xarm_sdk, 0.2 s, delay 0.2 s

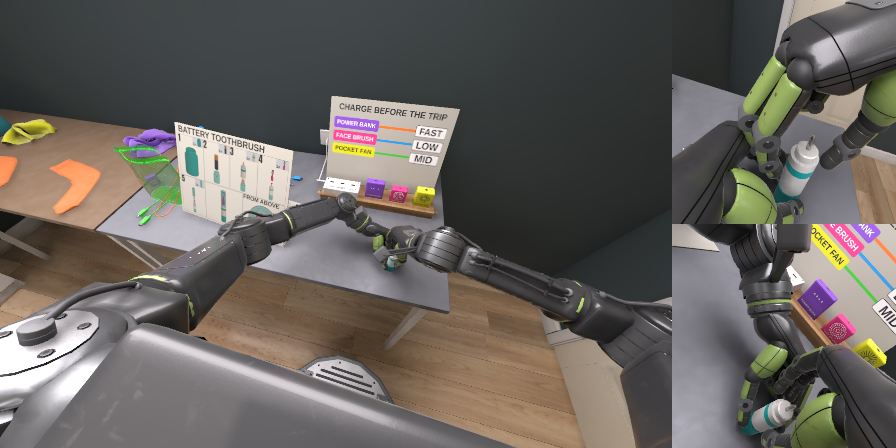R 443 -51 77, 1 1 -100, 93 37 1, 36, tips 15 21 125, 24 72 125, 7 72 126, -10 41 64, -22 39 58. L 445 -53 23, -66 -39 -64, -51 86 0, 17, tips 15 -28 124, 24 -59 125, 6 -61 124, -10 -43 56, -22 -42 50. Base. Camera 96 19 619, 59 17 -79, 27 -96 0
right.set_servo_cartesian([443.2, -51.3, 77.2, 179.2, -0.4, 111.6])
right.set_gripper_position(320)
right.move_thumb(14.7, 21.0, 124.6)
right.move_index(23.7, 72.1, 125.0)
right.move_middle(6.7, 72.1, 125.6)
right.move_ring(-10.0, 40.9, 63.6)
right.move_little(-21.7, 39.4, 58.2)
left.set_servo_cartesian([444.8, -53.4, 22.5, 179.8, -50.1, -149.2])
left.set_gripper_position(154)
left.move_thumb(15.0, -27.9, 124.4)
left.move_index(24.0, -59.2, 124.8)
left.move_middle(5.5, -61.4, 124.5)
left.move_ring(-9.8, -42.8, 55.9)
left.move_little(-21.7, -41.7, 50.5)
base.move(0.0, 0.0, 0.0)

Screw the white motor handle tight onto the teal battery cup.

right.set_servo_cartesian([441.9, -52.5, 76.8, 179.2, -0.6, 149.5])
right.set_gripper_position(317)
right.move_thumb(14.7, 21.5, 124.9)
right.move_index(23.7, 72.6, 125.0)
right.move_middle(6.7, 72.0, 125.7)
right.move_ring(-10.0, 40.1, 65.7)
right.move_little(-21.4, 39.3, 58.5)
left.set_servo_cartesian([444.8, -53.6, 22.4, 179.9, -50.1, -149.4])
left.set_gripper_position(24)
left.move_thumb(16.1, -46.1, 119.2)
left.move_index(22.2, -49.6, 121.2)
left.move_middle(5.9, -53.8, 121.8)
left.move_ring(-9.9, -43.1, 55.8)
left.move_little(-21.0, -41.0, 51.0)
base.move(0.1, 0.1, 0.0)
